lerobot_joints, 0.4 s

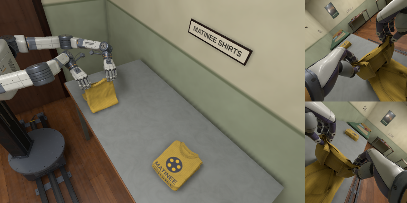R joints 107 1 -109 94 68 -110 139, 553 -14 191, 23 -17 -96, 60 -75 28, 4, tips 16 40 122, 21 58 125, 4 59 124, -13 55 122, -27 57 109. L joints 82 23 -74 53 122 -65 -56, 684 51 192, -1 -30 -96, -22 93 -29, 3, tips 16 -41 122, 21 -59 125, 4 -59 125, -13 -55 122, -28 -57 110. Torso joints 655. Base. Camera 785 -989 1026, 15 69 -71, 99 -14 8
{"right_j1.pos": 106.5, "right_j2.pos": 1.4, "right_j3.pos": -109.1, "right_j4.pos": 93.8, "right_j5.pos": 68.5, "right_j6.pos": -109.6, "right_j7.pos": 139.2, "right_grip.pos": 4, "right_thumb_x.pos": 15.6, "right_thumb_y.pos": 40.1, "right_thumb_z.pos": 122.2, "right_index_x.pos": 20.9, "right_index_y.pos": 58.2, "right_index_z.pos": 124.7, "right_middle_x.pos": 3.6, "right_middle_y.pos": 59.1, "right_middle_z.pos": 124.3, "right_ring_x.pos": -12.5, "right_ring_y.pos": 55.2, "right_ring_z.pos": 122.0, "right_little_x.pos": -27.2, "right_little_y.pos": 57.1, "right_little_z.pos": 109.3, "left_j1.pos": 82.2, "left_j2.pos": 23.4, "left_j3.pos": -73.7, "left_j4.pos": 53.2, "left_j5.pos": 121.6, "left_j6.pos": -65.2, "left_j7.pos": -55.5, "left_grip.pos": 3, "left_thumb_x.pos": 16.0, "left_thumb_y.pos": -40.6, "left_thumb_z.pos": 122.4, "left_index_x.pos": 20.6, "left_index_y.pos": -59.0, "left_index_z.pos": 125.1, "left_middle_x.pos": 3.7, "left_middle_y.pos": -58.8, "left_middle_z.pos": 124.6, "left_ring_x.pos": -12.5, "left_ring_y.pos": -55.2, "left_ring_z.pos": 122.1, "left_little_x.pos": -28.0, "left_little_y.pos": -56.6, "left_little_z.pos": 109.6, "t1.pos": 655.1, "forward.pos": 0.0, "left.pos": 0.0, "turn_left.pos": 0.0}

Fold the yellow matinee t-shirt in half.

{"right_j1.pos": 109.9, "right_j2.pos": 4.3, "right_j3.pos": -115.0, "right_j4.pos": 95.6, "right_j5.pos": 69.1, "right_j6.pos": -104.3, "right_j7.pos": 138.8, "right_grip.pos": 0, "right_thumb_x.pos": 16.7, "right_thumb_y.pos": 47.2, "right_thumb_z.pos": 119.8, "right_index_x.pos": 20.5, "right_index_y.pos": 53.0, "right_index_z.pos": 123.0, "right_middle_x.pos": 3.8, "right_middle_y.pos": 57.3, "right_middle_z.pos": 123.5, "right_ring_x.pos": -12.5, "right_ring_y.pos": 55.0, "right_ring_z.pos": 122.0, "right_little_x.pos": -27.1, "right_little_y.pos": 57.0, "right_little_z.pos": 109.3, "left_j1.pos": 82.4, "left_j2.pos": 16.8, "left_j3.pos": -73.0, "left_j4.pos": 45.2, "left_j5.pos": 122.0, "left_j6.pos": -64.7, "left_j7.pos": -58.5, "left_grip.pos": 0, "left_thumb_x.pos": 16.3, "left_thumb_y.pos": -48.8, "left_thumb_z.pos": 119.3, "left_index_x.pos": 20.3, "left_index_y.pos": -52.5, "left_index_z.pos": 123.0, "left_middle_x.pos": 4.0, "left_middle_y.pos": -57.3, "left_middle_z.pos": 124.2, "left_ring_x.pos": -12.5, "left_ring_y.pos": -55.1, "left_ring_z.pos": 122.1, "left_little_x.pos": -28.0, "left_little_y.pos": -56.6, "left_little_z.pos": 109.6, "t1.pos": 655.6, "forward.pos": 0.0, "left.pos": 0.0, "turn_left.pos": 0.0}
